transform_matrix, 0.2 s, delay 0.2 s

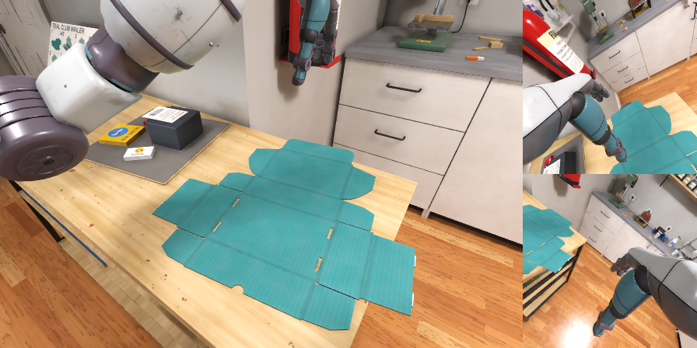R 480 -499 271, 0 0 -100, 100 2 0, 119, tips 21 -14 152, 30 130 154, 6 130 155. L 817 -41 281, 0 0 -100, -100 0 0, 119, tips 22 14 152, 30 -130 154, 6 -130 154. Base. Camera 298 -212 441, 68 39 -62, 47 -88 -3
right matrix: -0.024 1.000 0.002 0.480 1.000 0.024 -0.001 -0.499 -0.001 0.002 -1.000 0.271; gripper: 0.119; thumb: 0.021 -0.014 0.152; index: 0.030 0.130 0.154; middle: 0.006 0.130 0.155
left matrix: -0.001 -1.000 -0.004 0.817 -1.000 0.001 0.001 -0.041 -0.001 0.004 -1.000 0.281; gripper: 0.119; thumb: 0.022 0.014 0.152; index: 0.030 -0.130 0.154; middle: 0.006 -0.130 0.154
base: 0.000 0.000 0.000

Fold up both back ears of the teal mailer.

right matrix: -0.091 0.996 0.005 0.494 0.996 0.091 -0.016 -0.480 -0.017 0.004 -1.000 0.255
